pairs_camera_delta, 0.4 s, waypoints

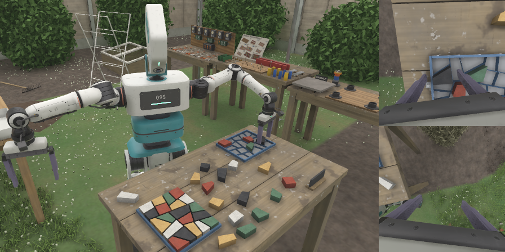R -576 201 1048, -1 88 47, -95 14 -29, 128. L 444 73 1658, -1 89 46, -69 33 -65, 98. Base. Camera 873, 1 -88 -47

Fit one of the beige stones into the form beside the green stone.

L: position x=-12 y=+2 z=-64 rotation rx=-0.1 ry=-0.8 rz=-0.5
